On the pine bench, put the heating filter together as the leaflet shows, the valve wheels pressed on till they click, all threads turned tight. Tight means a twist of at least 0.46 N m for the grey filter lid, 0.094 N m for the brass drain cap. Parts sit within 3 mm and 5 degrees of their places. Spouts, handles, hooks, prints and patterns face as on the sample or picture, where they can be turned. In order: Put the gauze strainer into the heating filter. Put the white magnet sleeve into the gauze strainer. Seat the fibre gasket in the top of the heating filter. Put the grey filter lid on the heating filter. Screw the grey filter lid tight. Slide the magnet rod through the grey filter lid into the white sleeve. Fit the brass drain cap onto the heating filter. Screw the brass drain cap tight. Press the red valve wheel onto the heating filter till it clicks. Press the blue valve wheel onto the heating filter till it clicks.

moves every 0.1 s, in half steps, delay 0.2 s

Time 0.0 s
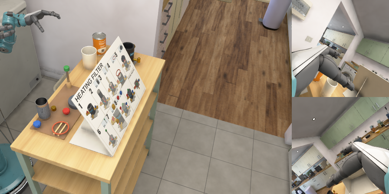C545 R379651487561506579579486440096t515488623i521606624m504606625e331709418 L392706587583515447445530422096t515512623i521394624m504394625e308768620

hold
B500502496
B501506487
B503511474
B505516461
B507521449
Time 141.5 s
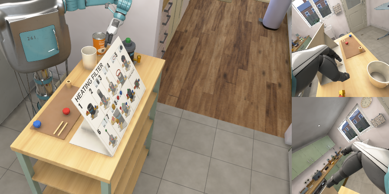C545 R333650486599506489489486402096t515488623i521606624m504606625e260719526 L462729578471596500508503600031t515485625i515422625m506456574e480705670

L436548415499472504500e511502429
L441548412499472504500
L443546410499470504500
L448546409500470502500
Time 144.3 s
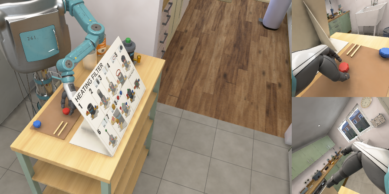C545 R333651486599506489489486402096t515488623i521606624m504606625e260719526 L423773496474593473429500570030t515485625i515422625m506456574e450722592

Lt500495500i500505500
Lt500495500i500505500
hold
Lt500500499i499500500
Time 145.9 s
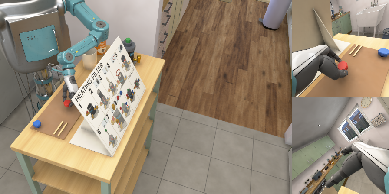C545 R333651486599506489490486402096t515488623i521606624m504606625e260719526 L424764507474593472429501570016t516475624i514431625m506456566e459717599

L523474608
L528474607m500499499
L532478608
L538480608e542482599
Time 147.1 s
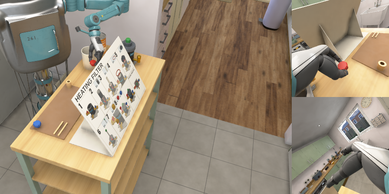C545 R333650486599506489490486402096t515488623i521606624m504606625e260719526 L454749574474593473429501570017t516475624i514431625m506455563e480709668

L592488563
L597492552
L599496540502500499500
L592504530
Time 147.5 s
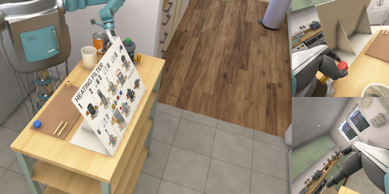C545 R333650486599506489490486402096t515488623i521606624m504606625e260719526 L474747586474593473429500570017t515475624i514431625m506455563e473708689

L575510522
L550512516
L528512511
hold
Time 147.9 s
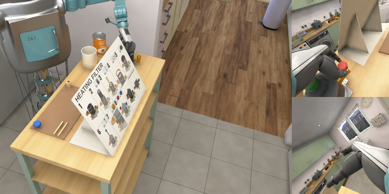C545 R333651486599506489489486402096t515488623i521606624m504606625e260719526 L488749590474593474429500570017t515475624i514431625m506455563e470707692

L501502502
hold
L500500500
hold
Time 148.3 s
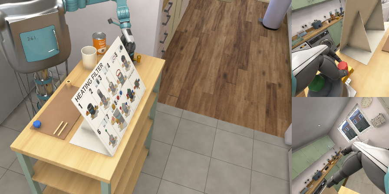C545 R333650486599506489489486402096t515488623i521606624m504606625e260719526 L489750591474593474429500570017t515475624i514431625m506455563e470707693

L498502500498500500500
L498504500496500501500
L498506501496500501500
L498510501
L498512500498500500500
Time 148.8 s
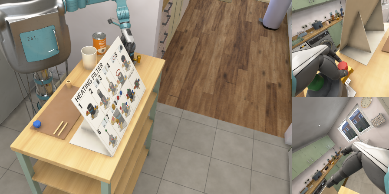C545 R333650486599506489489486402096t515488623i521606624m504606625e260719526 L489750591474592471429501570017t515475624i514431625m506455563e470707694

L500512500
L500512500
L500512500
L500510500
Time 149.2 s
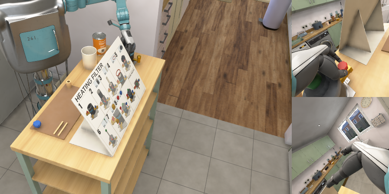C545 R333651486599506489489486402096t515488623i521606624m504606625e260719526 L488753591474592471429502570017t515475624i514431625m506455563e469707694

L500510500
L500514500
L500518500
L500522500
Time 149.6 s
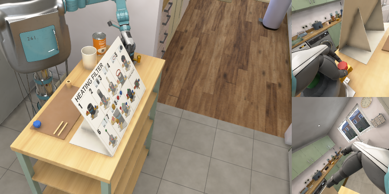C545 R333650486599506489489486402096t515488623i521606624m504606625e260719526 L488754591474592470429503570017t515475624i514431625m506455563e469707694

L500528500
L500532500
L500536500
L502502499502500500500
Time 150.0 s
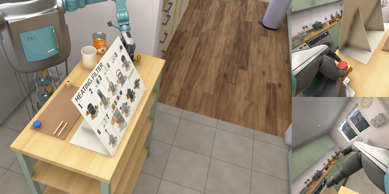C545 R332650487599505489489485402096t515488623i521606624m504606625e260719526 L488754591475592469429504570017t516475624i515431625m506455563e469707694

hold
hold
L500502500500500500500
hold
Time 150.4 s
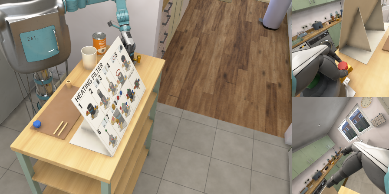C545 R333650486599506489489486402096t515488623i521606624m504606625e260719526 L489754591474592470429503570017t516475624i515431625m506455563e469708694

Lt503464486
L500502500
L500498500502500500500
hold
hold
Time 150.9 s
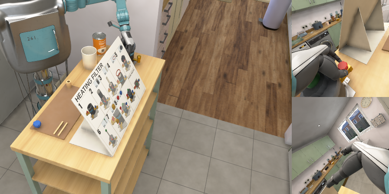C545 R333650486599506489489486402096t515488623i521606624m504606625e260719526 L489754591474592471429502570017t516475624i515431625m506455563e469707694

L500498500
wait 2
L500496500t502478494i504521494
Lt500496499i500504499
Lt500501500i500499500
L500494500t500501500i500499500
L500490500t500501500i500499500
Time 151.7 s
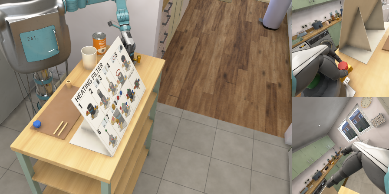C545 R333650486599506489489486402096t515488623i521606624m504606625e260719526 L489754591474592471429502570019t516477624i515430625m506455563e469707694

L496482499t500502500i500498500
L483472492500500502500t500507500i500493500m500501503
L464462485497502503500t500504500i500496500m500501505
L436466474497504503500t500506500i501493500m500500506
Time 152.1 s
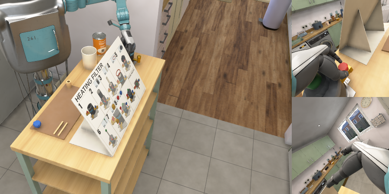C545 R333650486599506489489486402096t515488623i521606624m504606625e260719526 L487750590474592471429502570024t515480624i514426625m506456564e470707694

L414476465497504505500t500503500i501497500m500500506
L403490456497504505500m500500506
L403500450497504505500
L405510442497504505500
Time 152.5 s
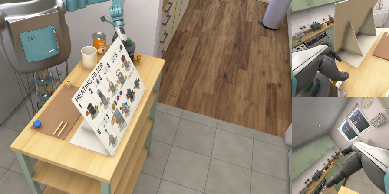C545 R333650486599506489489486402096t515488623i521606624m504606625e260719526 L470744583470590469431502572032t515485624i515421625m506456572e472707689

L408514437494504507500m500500501
L412516430494504507500e533512405
L417516427495502505500
L422516422497502505500
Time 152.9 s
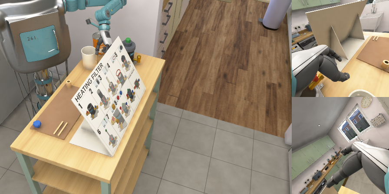C545 R333650486599506488489486402096t515488623i521606624m504606625e260719526 L450747570465588467433501574032t515485624i515421625m506456574e479710672

L425520418496504507500
L428520415495504505500
L432520414495504505500e487526384
L435518412495504505500e479522390
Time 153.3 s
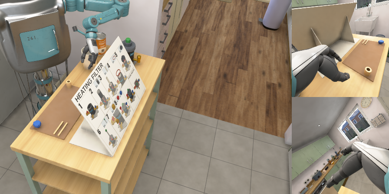C545 R333651486599506488489486402096t515488623i521606624m504606625e260719526 L434751553461586466434500575032t515485624i515421625m506456574e481716646

L437518409495504505500e471522396
L440518406495504505500e462526400
L445518405494502507500e456522407
L449518404494502507500e453520415
